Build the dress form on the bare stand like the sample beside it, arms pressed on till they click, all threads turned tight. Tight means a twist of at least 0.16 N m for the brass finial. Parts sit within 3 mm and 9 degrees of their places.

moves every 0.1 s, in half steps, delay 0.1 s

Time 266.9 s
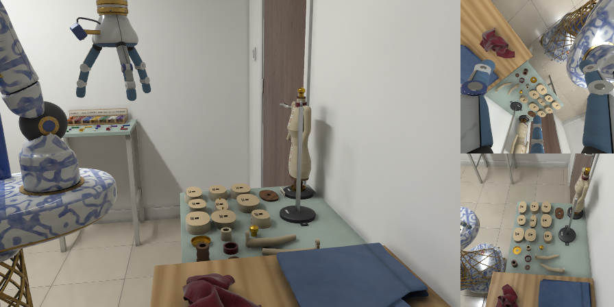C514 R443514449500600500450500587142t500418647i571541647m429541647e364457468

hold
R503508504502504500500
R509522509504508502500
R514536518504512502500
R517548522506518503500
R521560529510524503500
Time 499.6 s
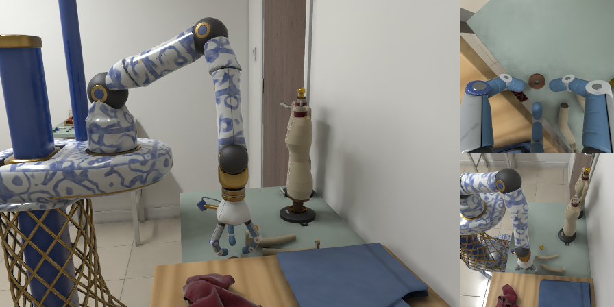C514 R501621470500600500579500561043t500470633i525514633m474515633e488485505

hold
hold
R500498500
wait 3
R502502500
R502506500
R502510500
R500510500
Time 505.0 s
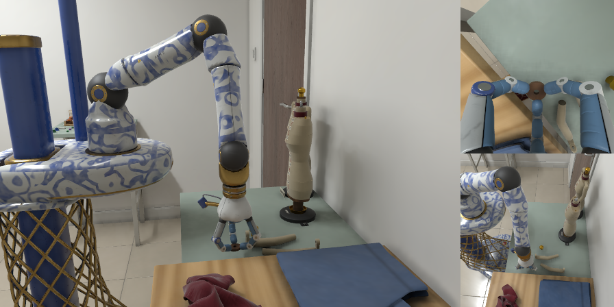C514 R502617471500600500580500561027t500478632i518510632m482510632e487482507

R538412549500514502500
R542412554500516502500i498498499m502498498
R543412556500514500500
R543414556500514500500
R543414556502516502500e468472564
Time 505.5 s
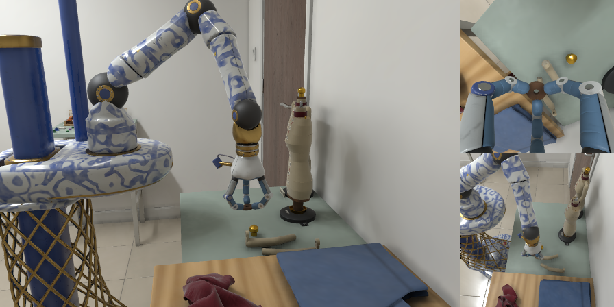C514 R511596482500600500586500552027t500477632i518510632m482510632e480469528

R543414556502516502500e468476559
R543412556500514500500e467478550
R543412556500514500500
R545412556500516500500
R546412554500516500500
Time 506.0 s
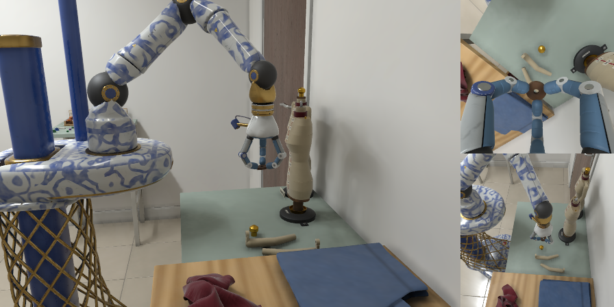C514 R523570499500600500592500539027t500477632i518510632m482510631e471462542

R544412554502514500500
R544412554502514500500e485496522
R545412556500514500500i498498499m501498500
R545414558500514500500
R545416556500514500500t500504498i497498499m502497499
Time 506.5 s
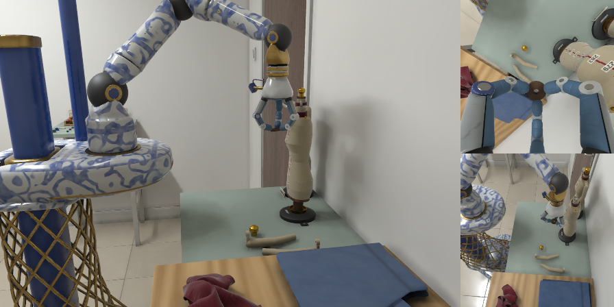C514 R535547513500600500597500525027t500477632i518510632m482510631e465459549

R545420556502514500500
R547436558502512500500
R547456560500510500500
R549482561
R547500560
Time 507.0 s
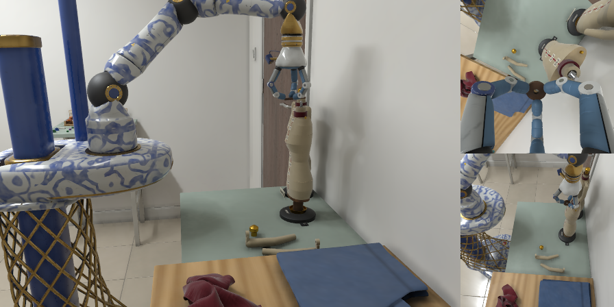C514 R547528528500600499599500514026t500477632i518510632m482510632e468463550

R542508552502500500500
R531510540
R518506520
R505502507e505510507
Re499504506
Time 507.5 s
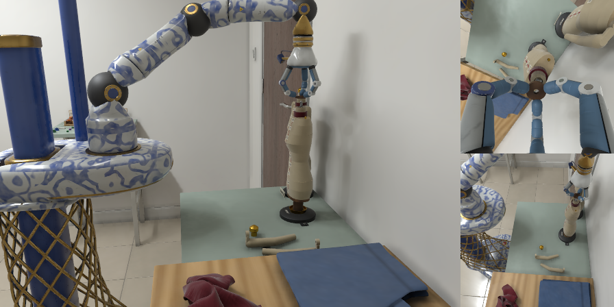C514 R556529540499600500599501513026t500477632i518510632m482510632e475471551

hold
hold
R502502498
R504508500502500500500
R504510500
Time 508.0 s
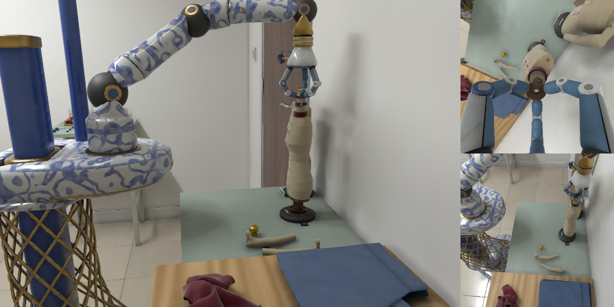C514 R556529540500600500599500513026t500477632i518510632m482510632e475472552

R502510498
R500510498
R500512500
R500512500i498497498m502497499
R500512500
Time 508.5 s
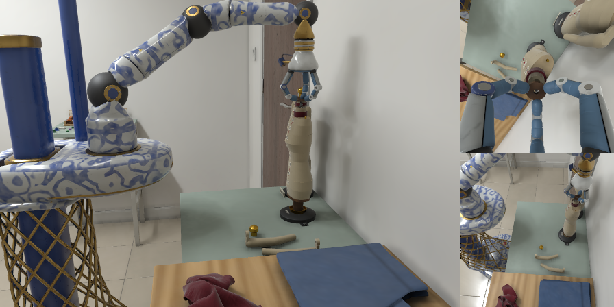C514 R557532540500600501599500513027t500477632i518510632m482510632e476472552

R500510500
R500510500t500503499i498498499
R500508500m501498499
R500506500
R500504500
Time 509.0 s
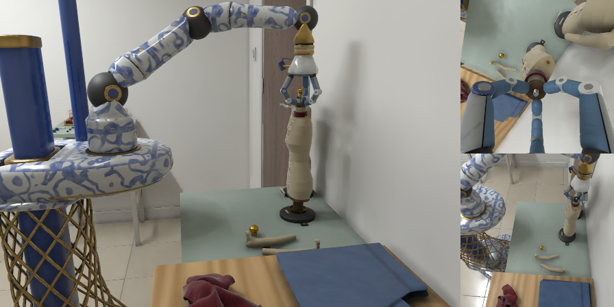C514 R557535540500600501599500513026t500477632i518509632m482510632e476473552

R500504500
R500504500
R500506500
Rt500504498m502497499
R500498500i497498498m503496498
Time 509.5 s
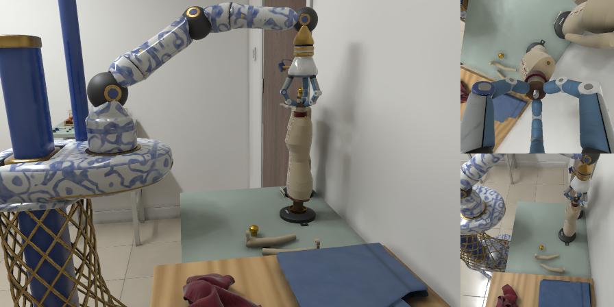C514 R557536540500600501599500513027t500478632i518509632m481510632e476473552

Ri497499499m504497498
hold
R500500498
hold
hold
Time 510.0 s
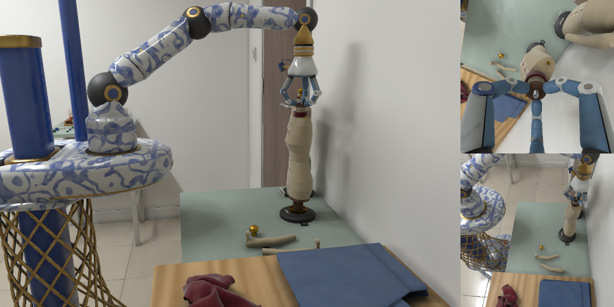C514 R557536540500600501599500513026t500478632i518509632m481510632e476473552

Rt500502500i498500500m502497499
Rt500492508i508506509m492503509
Rt500469517i529518517m472516517
Rt500452515i542525515m459525515
Rt500453505i539524505m461524505
hold
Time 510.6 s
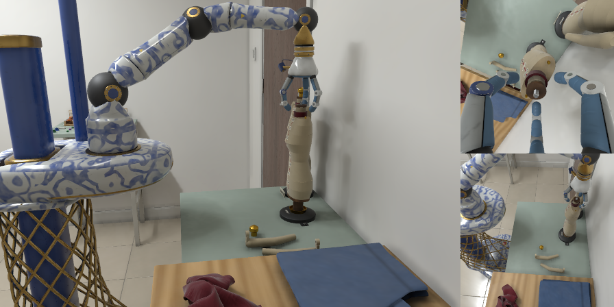C514 R557536540500600501599500513085t500449649i544524649m456524649e476473552

Rt500486497i514509497m486509497
Rm493505498
Rt500496499
hold
R500488500t500510500i496497500m504498500
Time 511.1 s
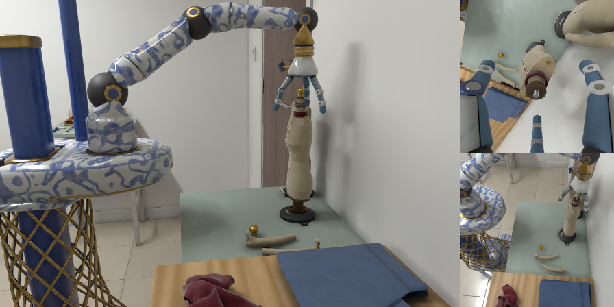C514 R557536540500600501599500513142t500418647i571541647m430541647e476473552

R500466500t500514500i491494500m509495500
R488462499t500512500i490494500m510494500
R468484498t500508499i491495499m509495499
R448516496t500506500i491495499m509495499
R435552492t500505500i491495500m509495500
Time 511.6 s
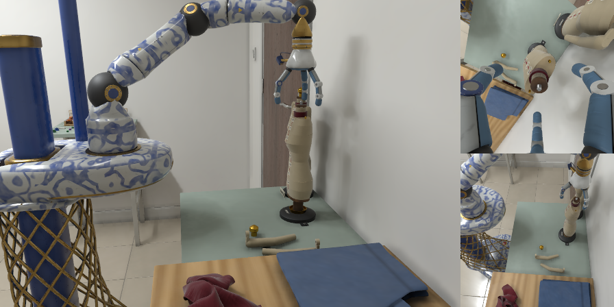C514 R554531540500600501599500513121t500432647i560534647m441534647e473469552

R427576489t500505500i490494500m510494500e448470532
R425586489t500506500i489494500m510494500
R427588487498500500500t500507500i490494500m510494500
R430590481t500508500i490494500m510494500
R437590474t500508500i490494500m510494500
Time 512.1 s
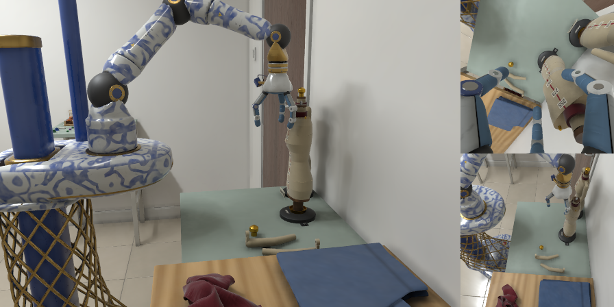C514 R535550537501600501599499513092t500442647i545526647m455526647e461461559

R443592469t500508500i490494500m510494500e505508505
R453594460t500508500i489494500m510494500e522516501
R462594453t500511500i489494500m511494500e535522492
R472594446t500512500i491495500m509495500
R481594441t500512500i495497500m505497500
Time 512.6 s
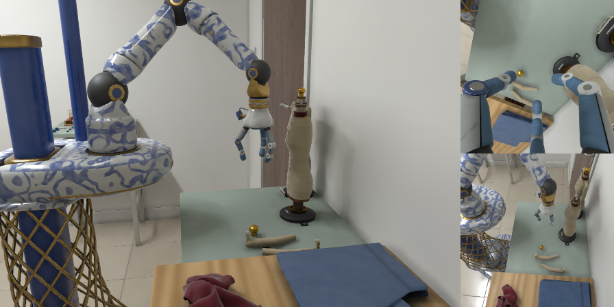C514 R521575528500600501599500513059t500455647i529517647m470517647e464463558

R486592438498500500500t500512500i497498500m503498500
R488592434t500501499i497498499m503498499
R491588440t500503499i493496498m508496498e558552455
R494582449t500504500i500501500m501500500e552552458
R494574465t500504501i502501501m498501501e541544463
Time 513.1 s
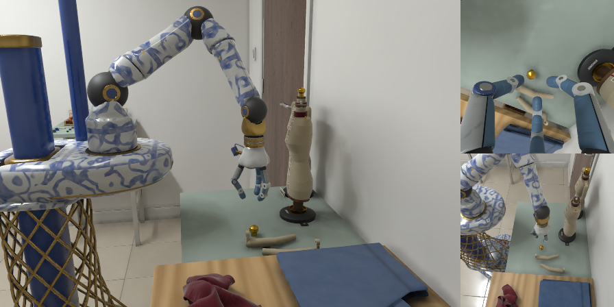C514 R517600511500600500599500513040t500467646i522512646m478513646e479475548

R498560482t500504501e532538474
R499542494t500502500
R500520500
R500504500
hold
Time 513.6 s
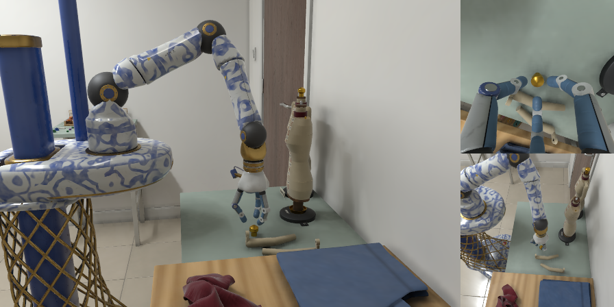C514 R517614507500600500599500513038t500473647i523513647m477514647e487484542

hold
R500500500
R500504500
R500508500
R500510500
R500510500
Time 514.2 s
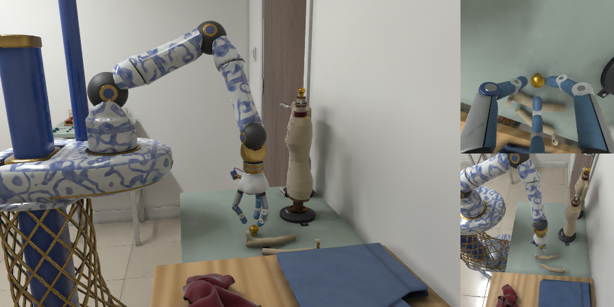C514 R517615506500600500599500513038t500473647i523513647m477514647e487484542

R500510500
R500510500
R500510500
R500510500
R500510500
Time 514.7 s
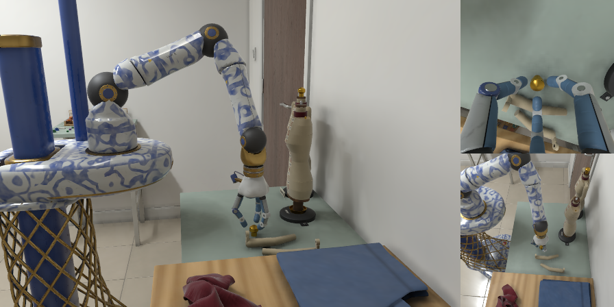C514 R517618506500600500599500513038t500473647i523513647m477514647e488486541

R500510500
R500510500
R500508500
hold
hold
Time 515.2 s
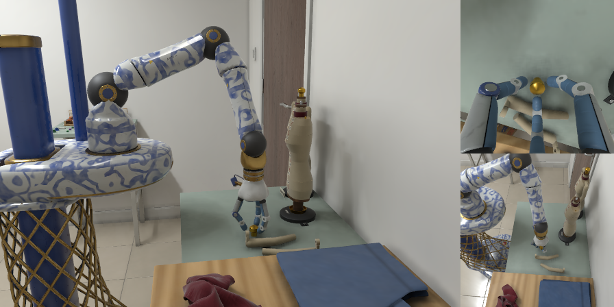C514 R517620506500600500599500513038t500473647i523513647m477514647e489488540

hold
Rt500505500i495497500m505497500
hold
Rt500505500i495497500m505497500
Rt500505500i495497500m505497500
Rt500505500i495497500m505497500
Rt500505500i495497500m503498500
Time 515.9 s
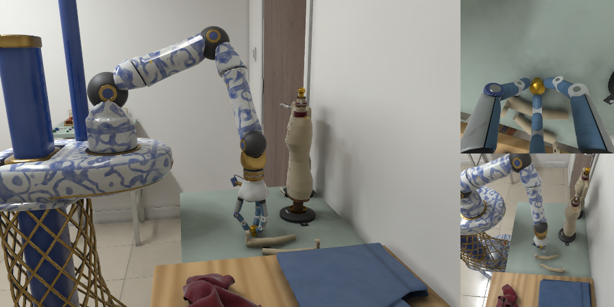C514 R517620506500600500599500513026t500479647i518510647m482511647e489488540

Rt500502499i496498498m504498498
Rt500506497i491495495m510494495
Rt500510495i486492492m515491492
Rt500511495i486492492m515492492
hold
hold
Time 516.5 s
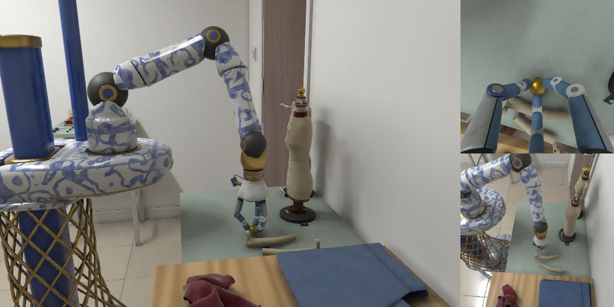C514 R517620506500600500599500513021t500481646i516509647m484509647e489488540

R500476500
R500452500
R502434502e473458521
R505422505e466456528
R515408512e460450531
